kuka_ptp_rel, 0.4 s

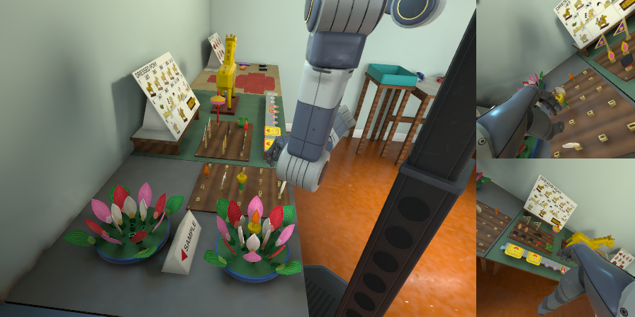R joints 0 105 98 110 -74 -103 -133, 362 -401 400, 0 0 -100, 91 42 0, 96, tips 15 -12 123, 21 106 124, 4 106 125, -13 107 122, -28 104 102. L joints -51 3 -28 85 -44 -112 115, 273 23 129, 18 16 -97, -70 -67 -25, 19, tips 15 -30 125, 24 -64 126, 7 -63 125, -10 -40 66, -21 -39 60. Torso joints 706. Base. Camera -132 666 604, 57 -63 -53, -72 -69 5

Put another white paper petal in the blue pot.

R: PTP_REL {A1 -0.04, A2 -0.03, A3 0.04, A4 -0.09, A5 0.04, A6 0.07, A7 0.11}
L: PTP_REL {A1 -3.17, A2 -1.98, A3 -3.41, A4 -6.41, A5 2.30, A6 4.67, A7 7.58}
L: GRIP(19.5)
